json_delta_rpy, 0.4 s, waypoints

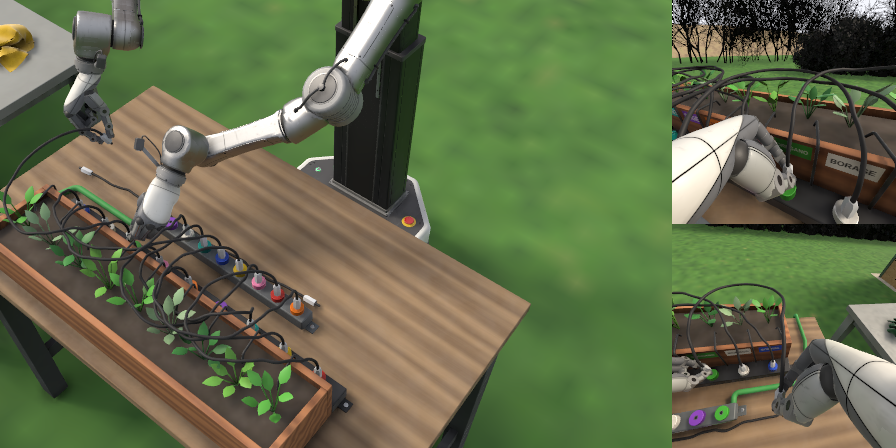R 689 -201 201, -9 47 -88, 82 -47 -33, 2, tips 16 38 134, 17 63 135, 7 49 67, -11 47 60. L 794 -24 86, 39 -40 -83, -77 -64 -5, 0, tips 17 -40 134, 17 -64 135, 7 -48 67, -11 -47 60. Base. Camera 1334 932 1340, -52 -38 -77, -61 79 2

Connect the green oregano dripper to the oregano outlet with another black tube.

{"right": {"position": {"x": -0.9, "y": 1.1, "z": 0.8}, "grip": 0.00, "thumb": {"thumb_x": 1.2, "thumb_y": 18.1, "thumb_z": -6.3}, "index": {"index_x": 3.1, "index_y": -18.0, "index_z": -7.6}, "middle": {"middle_x": 0.0, "middle_y": 0.0, "middle_z": 0.1}, "ring": {"ring_x": 0.5, "ring_y": 0.2, "ring_z": -0.4}}, "left": {"position": {"x": -1.3, "y": 0.9, "z": -15.3}, "thumb": {"thumb_x": 2.0, "thumb_y": -17.0, "thumb_z": -6.0}, "index": {"index_x": 3.0, "index_y": 18.0, "index_z": -7.0}, "middle": {"middle_x": -0.1, "middle_y": 0.0, "middle_z": 0.2}, "ring": {"ring_x": 0.0, "ring_y": 0.0, "ring_z": 0.1}}, "base": {"forward": 0.0, "left": 0.2, "turn_left": 0.0}}
